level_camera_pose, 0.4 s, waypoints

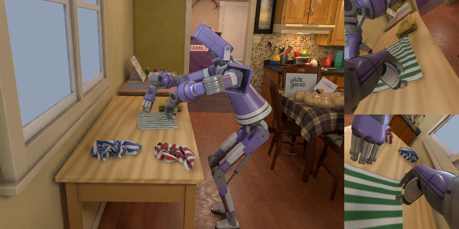R -140 547 1813, -14 99 0, -25 -4 -97, 26, tips 15 26 124, 21 67 125, 4 68 125, -13 69 121. L 12 577 1733, -2 100 5, 35 5 -94, 26, tips 15 -27 124, 21 -68 125, 4 -67 125, -12 -68 122. Base. Camera 1450, 1 30 95, 100 -2 0
R465637703486599500475496403026t500500500i500500500m500500500r500500500 L503644683498600505535505406026t500500500i500500500m500500500r500500500 B500500500

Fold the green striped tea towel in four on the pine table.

R461642689486599500481497402026 L502644686499600505523505403026
